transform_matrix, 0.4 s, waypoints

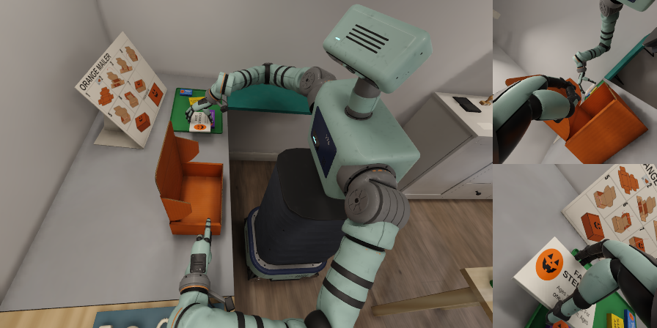R 506 -284 840, -1 -2 -100, 100 -1 -1, 81, tips 11 -10 103, 18 83 105, 3 84 105. L 467 238 882, 0 -65 -76, 0 76 -65, 0, tips 27 -66 79, 24 -92 102, 5 -33 53. Base. Camera 454 449 1486, -16 -61 -78, -99 7 14
right matrix: 0.007 1.000 -0.013 0.506 1.000 -0.007 -0.022 -0.284 -0.022 -0.013 -1.000 0.840; gripper: 0.081; thumb: 0.011 -0.010 0.103; index: 0.018 0.083 0.105; middle: 0.003 0.084 0.105
left matrix: -1.000 -0.002 -0.001 0.467 -0.001 0.761 -0.649 0.238 0.002 -0.649 -0.761 0.882; gripper: 0.000; thumb: 0.027 -0.066 0.079; index: 0.024 -0.092 0.102; middle: 0.005 -0.033 0.053
base: 0.000 0.000 0.000

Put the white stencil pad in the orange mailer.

right matrix: 0.011 0.998 -0.069 0.456 0.999 -0.013 -0.034 -0.201 -0.035 -0.068 -0.997 0.860; gripper: 0.067; thumb: 0.011 0.008 0.106; index: 0.017 0.070 0.106; middle: 0.003 0.078 0.106
left matrix: -1.000 -0.002 -0.001 0.467 -0.001 0.761 -0.649 0.237 0.002 -0.649 -0.761 0.882; thumb: 0.028 -0.065 0.080; index: 0.024 -0.093 0.102
